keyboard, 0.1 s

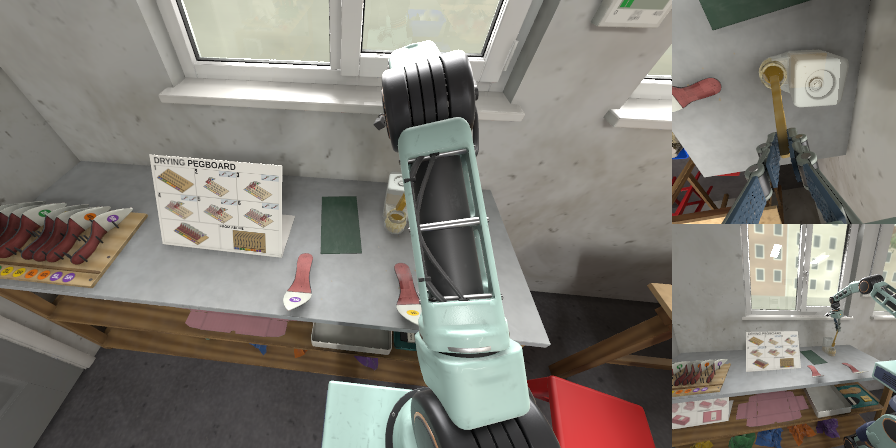R 242 494 647, 32 95 1, -2 0 100, 13. Base. Head 6 49. Camera 761, 0 75 66, 100 0 0

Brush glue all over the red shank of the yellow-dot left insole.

> d4 r1 s7 k1 j3 x4
